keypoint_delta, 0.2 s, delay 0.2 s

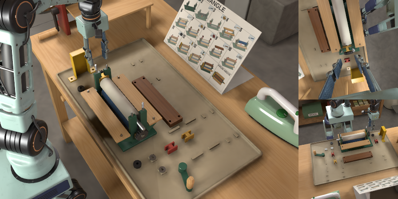R -192 894 1003, 0 100 0, -80 1 -59, 50. Base. Camera 1112, 0 75 66, 100 0 0

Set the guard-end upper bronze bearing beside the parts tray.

R504523489501501496498500501 B500500500
